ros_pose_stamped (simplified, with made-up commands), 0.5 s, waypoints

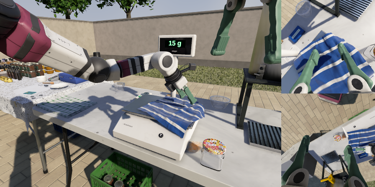R 522 72 387, 0 0 -100, 0 100 0, 100. L 630 399 163, 60 8 -79, 12 -99 -1, 57. Camera 279 -155 415, 23 91 -35, 97 -25 -2
right_pose: {position: {x: 0.5223, y: 0.0716, z: 0.3865}, orientation: {x: 0.000, y: -1.000, z: 0.000, w: 0.000}}
right_gripper: {position: 0.1000}
left_pose: {position: {x: 0.6296, y: 0.3987, z: 0.1632}, orientation: {x: -0.946, y: -0.053, z: -0.320, w: 0.023}}
left_gripper: {position: 0.0566}

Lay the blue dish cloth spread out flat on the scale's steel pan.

right_pose: {position: {x: 0.5219, y: 0.0720, z: 0.3867}, orientation: {x: 0.000, y: -1.000, z: 0.000, w: 0.000}}
left_pose: {position: {x: 0.5690, y: 0.4248, z: 0.1523}, orientation: {x: -0.966, y: 0.093, z: -0.242, w: -0.018}}
left_gripper: {position: 0.0760}
